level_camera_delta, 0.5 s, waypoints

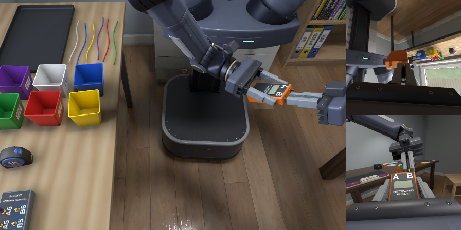R 283 545 434, 80 -6 -60, -60 0 -80, 60. L 308 520 395, -67 55 50, -66 -13 -74, 8. Camera 733, 2 83 55, 100 -2 0

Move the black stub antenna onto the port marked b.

R499500500500500500490 L500500499502498498515
